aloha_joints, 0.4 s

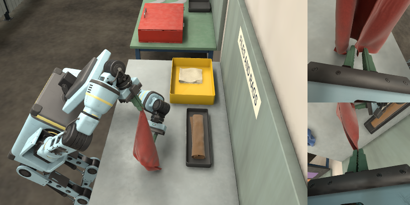R joints 168 24 -80 70 95 -114 -105, 535 -181 409, 46 -9 -88, 44 89 14, 2. L joints 115 4 -62 64 113 -74 -52, 555 -136 110, -26 -79 -56, -95 30 1, 19. Torso joints 297. Base. Camera 704 -1144 1276, -9 75 -65, 100 9 -3
[2.012, 0.068, -1.088, 1.112, 1.976, -1.298, -0.904, 0.18, 2.936, 0.414, -1.398, 1.218, 1.666, -1.998, -1.840, 0.02, 0.297, 0.000, 0.000, 0.000]

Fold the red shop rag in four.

[2.010, 0.066, -1.089, 1.111, 1.974, -1.297, -0.904, 0.11, 2.936, 0.414, -1.398, 1.218, 1.666, -1.998, -1.841, 0.01, 0.297, 0.000, 0.000, 0.000]
